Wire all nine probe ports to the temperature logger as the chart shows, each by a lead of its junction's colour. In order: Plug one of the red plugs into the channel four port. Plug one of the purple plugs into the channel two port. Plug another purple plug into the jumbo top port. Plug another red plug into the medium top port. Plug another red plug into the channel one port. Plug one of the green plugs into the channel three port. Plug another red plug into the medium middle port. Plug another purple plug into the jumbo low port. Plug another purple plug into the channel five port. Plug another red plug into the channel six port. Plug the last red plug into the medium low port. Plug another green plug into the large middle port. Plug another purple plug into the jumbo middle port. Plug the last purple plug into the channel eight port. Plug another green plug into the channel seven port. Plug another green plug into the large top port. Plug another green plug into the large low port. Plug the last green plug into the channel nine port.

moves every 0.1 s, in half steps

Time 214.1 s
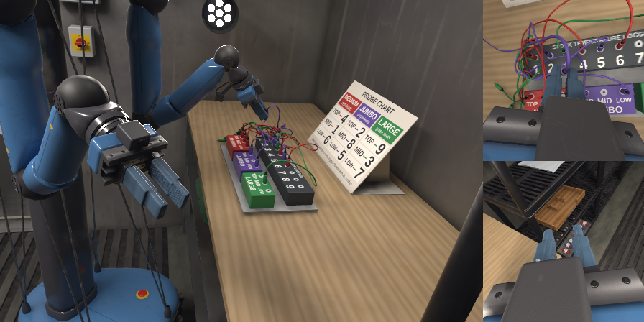C526 R487570351570536438434500425027e405607424 L534600535558578521495530405011e440607529

L472538422464472493500
L469542433468476495500
L469546446473480497500
L480548461480486497500
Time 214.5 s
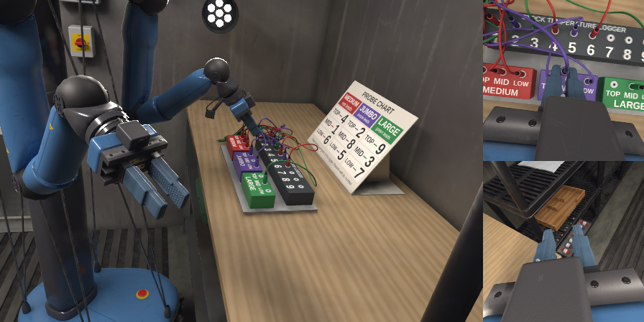C526 R487570351570536438434500425027e405607424 L527611520558580513515505401011e429606532

L490548474487492498500
L497542483493496499500
L500532491
L500518496
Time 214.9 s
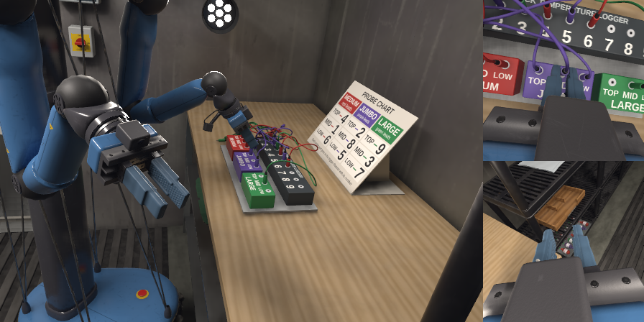C526 R487570352570536438434500425027e405607424 L526619517558581511518500402011e424605535

hold
hold
hold
L500508500
L500518500
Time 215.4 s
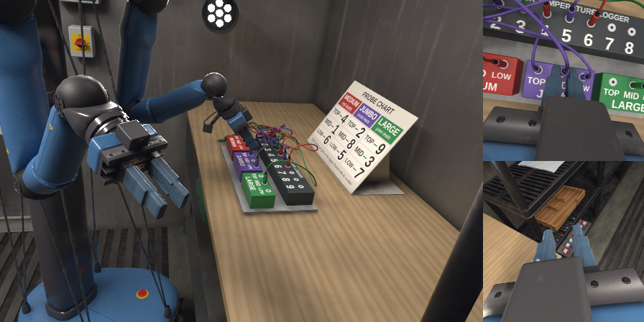C526 R487570351570536438434500425027e405607424 L526620516558581511518500402011e423605535

L500522500
L499520498
L499516498
L500514500
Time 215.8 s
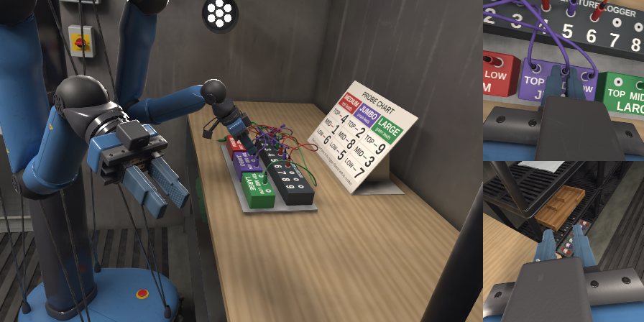C526 R487570351570536438434500425027e405607424 L526624516558580511518500402011e421605536

L500514500
L500510500
L500504500
L500502500
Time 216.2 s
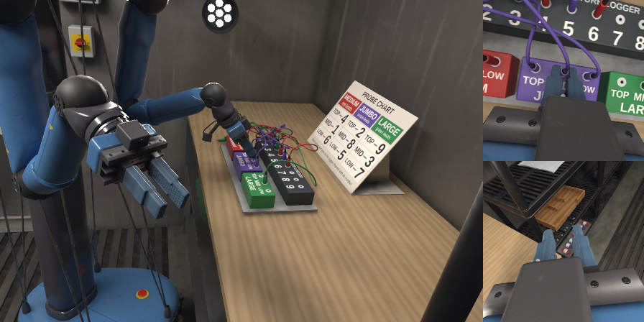C526 R487570351570536438434500425027e405607424 L526627516558580511518500402011e421604536

hold
hold
L500510500
L498518501499500503500
L497526502501500506500
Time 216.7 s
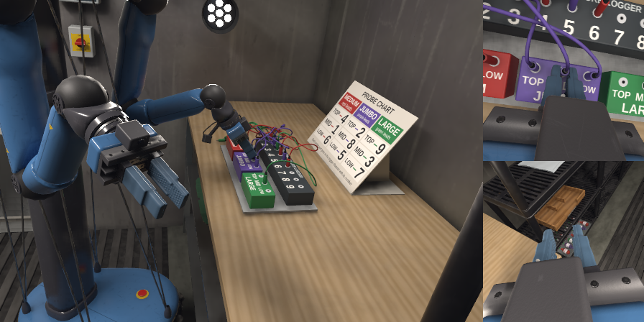C526 R487570351570536438434500425027e405607424 L526628516559580511518500402011e420604536

L495528503502500508500
L495530503501500511500
L495524503
hold
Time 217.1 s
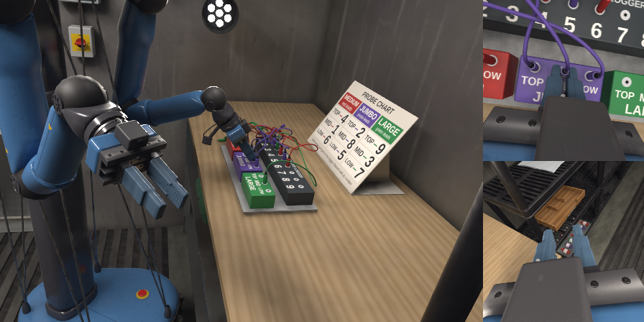C526 R486570351570536438434500425027e405607424 L526629516558581511518501402011e420604536

hold
L497514502500500504500
L498504501498500501500
L500502500
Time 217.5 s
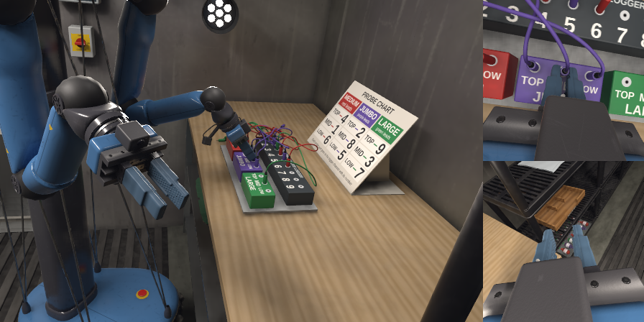C526 R487570351570537438434500425027e405607424 L526629516558580511518500402011e420604537

hold
hold
hold
L500502500500500500517
hold
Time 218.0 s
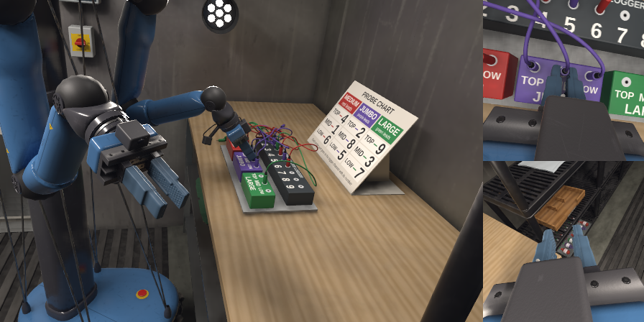C526 R487570351570536438434500425027e405607424 L526629516558581511518500402011e420604536

hold
hold
L500500500
hold
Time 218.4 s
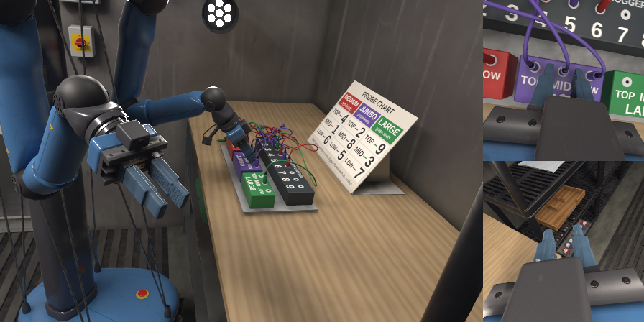C526 R487570351570536438434500425027e405607424 L526630516558581511518500402028e420604536

L497496499
L487480498
L477462497
L481450499
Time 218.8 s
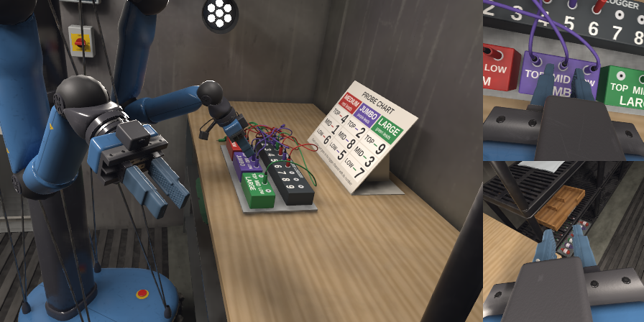C526 R487570351570536438434500425027e405607424 L523624516558581511518500402028e419604537

L496442505503500501500
L516434516510506501500
L534428531518514504500
L549436550526518506500
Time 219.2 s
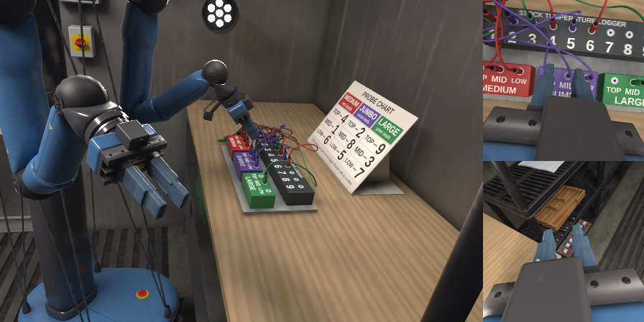C526 R487570351570536438434500425027e405607424 L527609521558580514511510401028e428606533

L560450565533522506500
L561464576536526507500
L560472581540528510500
L556480586542528513500
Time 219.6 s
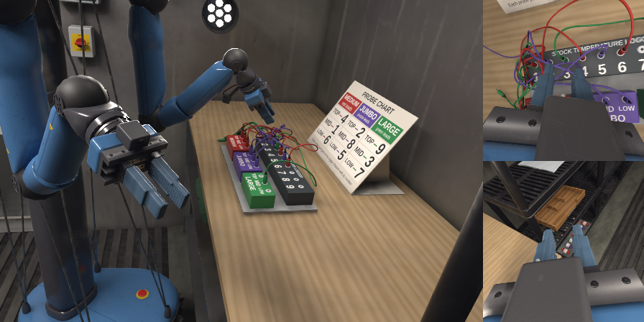C526 R487570351570536438434500425027e405607424 L541601538557579525489537408028e445607528

L551486590543530515500
L548490592545530518500
L543492593546530520500
L539494593545532523500
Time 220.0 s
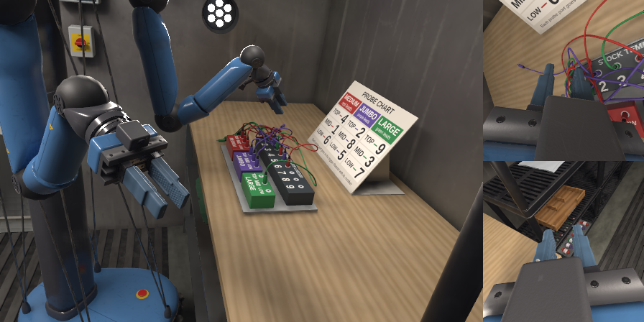C526 R487570351570536438434500425027e405607424 L551599558553576538463561430028e457606530

L534498593545534527500
L531502595545532530500
L529504596544532533500
L529508596540532535500
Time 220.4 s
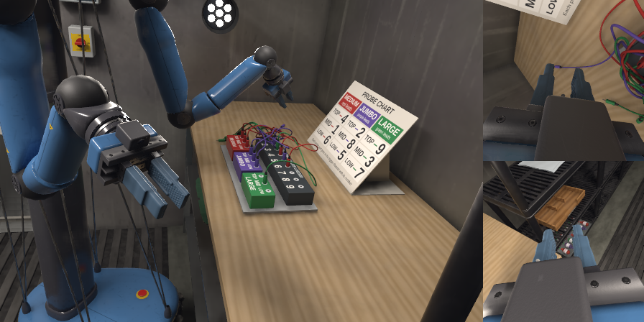C526 R487570351570536438434500425027e405607424 L558600579546574550434566464028e467604534

L526512595539532536500
L522518596538532538500
L518526596536530539500
L512538594534530540500
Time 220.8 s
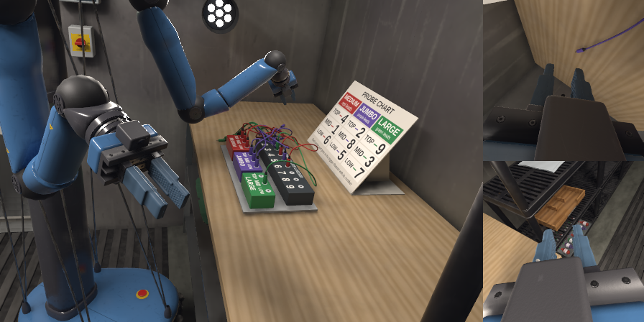C526 R487570351570536438434500425027e405607424 L562604600538571560412548499028e474601540

L506550588532528540500
L499564579526526538500
L495574565523524537500
L492580551520522532500
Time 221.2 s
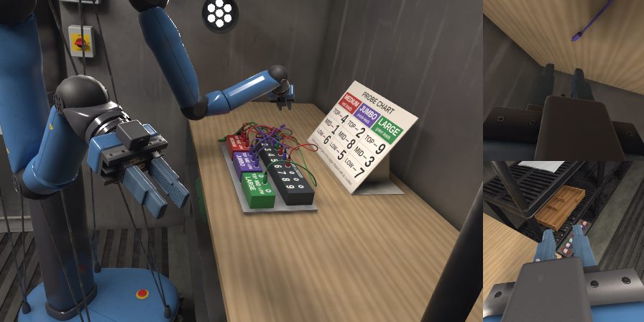C526 R487570352570536438434500425027e405607424 L562618616529569567405519523028e475599544

L493578536515518526500
L494568526512514521500
L497558520509510516500
L502546515506506510500
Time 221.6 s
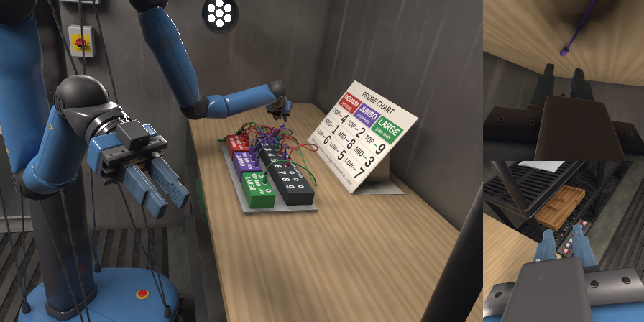C526 R487570351570536438434500425027e405607424 L562632622526567569406502533028e475599545

L504534511503504505500
L501518506
hold
L499500498500500500500
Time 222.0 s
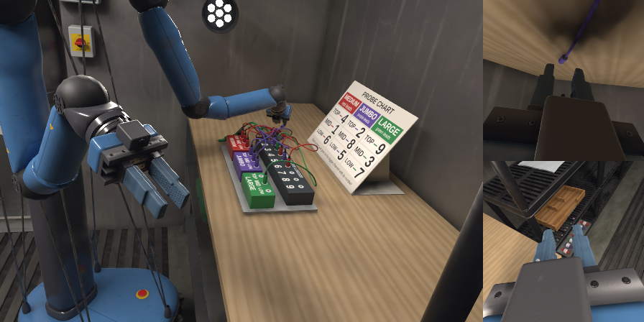C526 R487570352570536438434500425027e405607424 L562636623526567570406501534028e476599546

hold
L502500503
L509506525503500501500
L515514547504500500500
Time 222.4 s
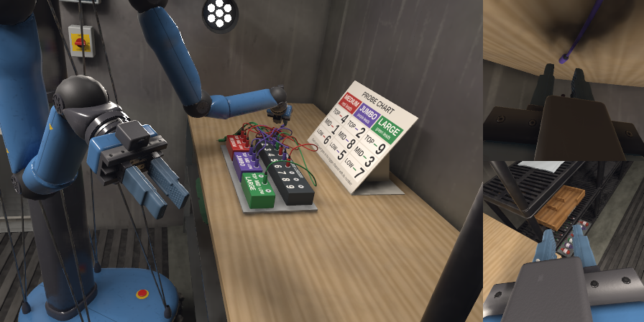C526 R487570351570536438434500425027e405607424 L563637627525566571406500534028e477598547

L515522551504500500500
L515524542503500498500
L510524529
L504520516
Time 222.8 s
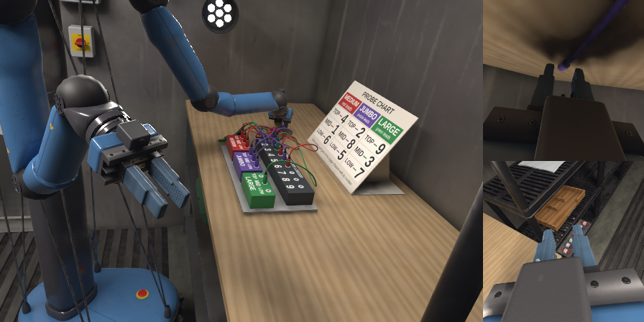C526 R487570352570536438434500425027e405607424 L566642635526564572406500534028e482594552

L503512505
L501506502
L501504502
hold
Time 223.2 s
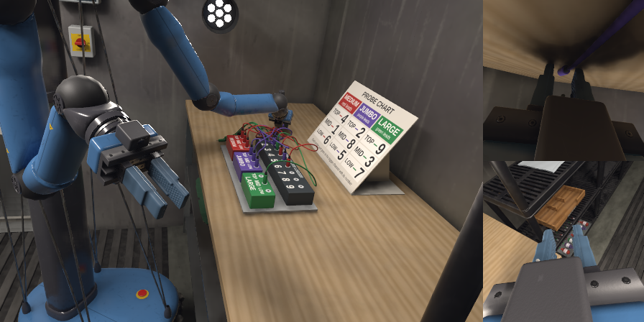C526 R487570351570536438434500425027e405607424 L566644636526564572406500534027e483593553

hold
L500500500501500502473
hold
L500500500500500500500
hold
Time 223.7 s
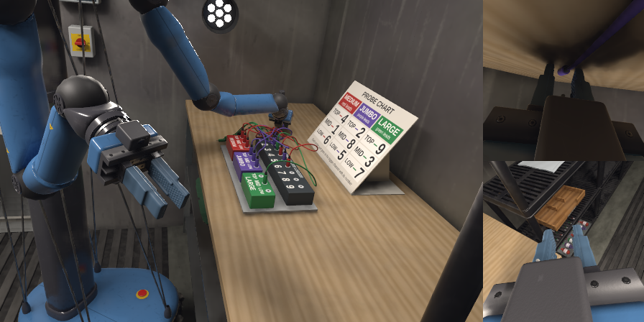C526 R487570351570536438434500425027e405607424 L566644636526564572406499534021e483593553

hold
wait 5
L498502501
hold
hold
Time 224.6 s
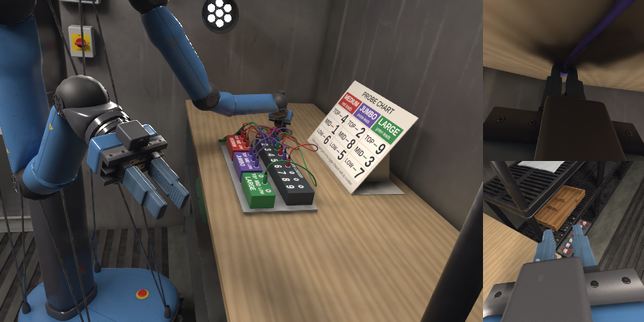C526 R487570351570536438434500425027e405607424 L566644636526564572406500534011e483593553

L496484498
L496466493
L498448488497498495500
L494440481496494489500
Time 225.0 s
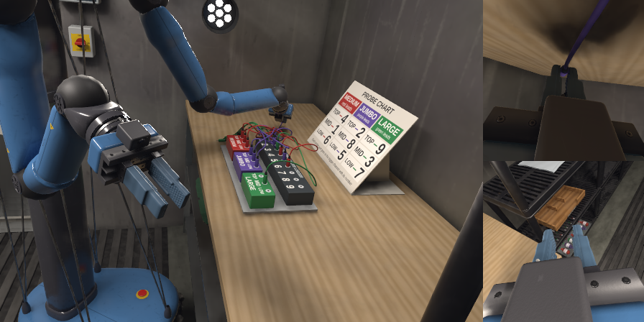C526 R487570352570536438434500425027e405607424 L565635634527565572406503533011e481595552

L492430470493492483500
L493426460490490478500
L494424448487488473500
L492426438483484470500
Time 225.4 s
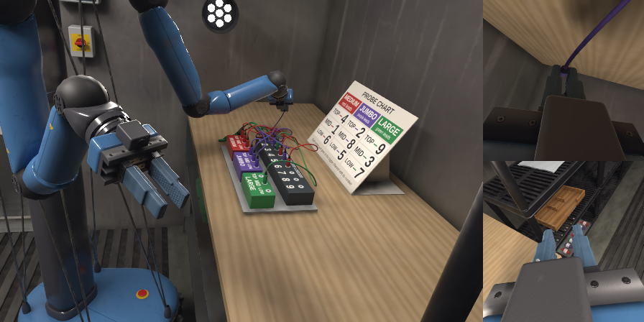C526 R487570352570536438434500425027e405607424 L564619624533565568406522524011e476598547

L491428427479482466500
L492434417475482464500
L492444408472482463500
L492450405469480462500
